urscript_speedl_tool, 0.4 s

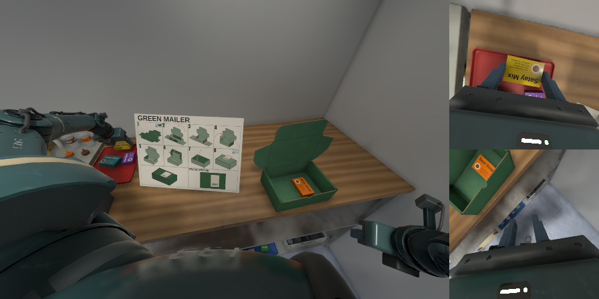R 348 414 135, 16 90 41, 93 0 -38, 32. L -524 502 601, -7 89 44, 99 1 13, 74. Base. Head 28 42. Camera 556, 0 67 74, 100 0 0

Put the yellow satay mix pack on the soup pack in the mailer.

speedl(in_tool([0.000, 0.000, 0.000, 0.00, 0.00, 0.00]), a=5) # right
rq_move(180) # right
speedl(in_tool([-0.017, 0.019, -0.187, -0.03, -0.08, 0.05]), a=5) # left
rq_move(88) # left
set_base([0.000, 0.000, 0.000])
set_head([0.00, 0.00])
